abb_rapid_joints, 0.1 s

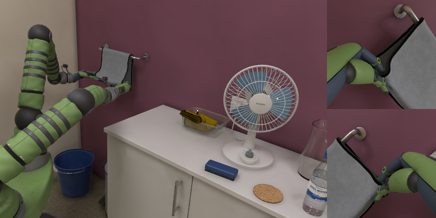R joints -44 73 31 69 16 -29 21, 455 598 896, -13 97 -23, 97 17 16, 0, tips 14 33 146, 23 48 144, 6 48 145. L joints 66 6 -24 119 109 76 -65, 316 737 889, 96 -25 -14, -26 -96 -8, 1, tips 14 -32 146, 23 -48 144, 6 -47 144. Torso joints 210. Camera 490 -1028 1429, 13 92 -38, 99 -11 7
T_ROB_R: MoveAbsJ [-44.2,72.6,31.3,69.0,15.6,-28.7,21.3], vmax, fine, tool0;
T_ROB_R: g_MoveTo 0.0;
T_ROB_R: Set_thumb [14.5,32.6,146.0];
T_ROB_R: Set_index [23.3,47.7,143.9];
T_ROB_R: Set_middle [6.0,47.6,144.7];
T_ROB_L: MoveAbsJ [65.9,6.5,-24.3,119.2,108.6,75.9,-64.8], vmax, fine, tool0;
T_ROB_L: g_MoveTo 0.5;
T_ROB_L: Set_thumb [13.8,-31.8,146.3];
T_ROB_L: Set_index [23.2,-48.2,143.9];
T_ROB_L: Set_middle [5.7,-46.5,144.4];
Set_torso [210.1];

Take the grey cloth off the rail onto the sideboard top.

T_ROB_R: MoveAbsJ [-44.5,72.3,31.1,68.8,16.2,-28.3,21.0], vmax, fine, tool0;
T_ROB_R: Set_thumb [16.2,52.3,144.1];
T_ROB_R: Set_index [20.3,35.9,138.5];
T_ROB_R: Set_middle [5.5,39.5,140.9];
T_ROB_L: MoveAbsJ [66.2,6.0,-23.9,119.0,108.3,75.5,-64.3], vmax, fine, tool0;
T_ROB_L: g_MoveTo 0.0;
T_ROB_L: Set_thumb [15.9,-51.5,144.3];
T_ROB_L: Set_index [20.3,-36.9,138.7];
T_ROB_L: Set_middle [5.4,-39.6,140.8];
Set_torso [231.4];
